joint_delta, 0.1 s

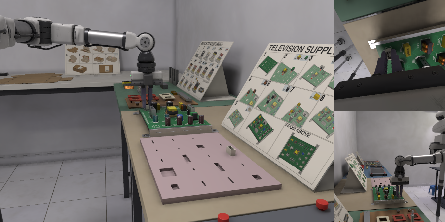R joints -96 92 96 98 88 84 -103, 597 386 43, 0 -1 -100, 98 21 0, 11. Torso joints 612. Base. Camera 659 -623 279, 1 97 -25, 100 -1 0

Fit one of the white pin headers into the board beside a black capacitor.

R501496504499504496501490 B500500500
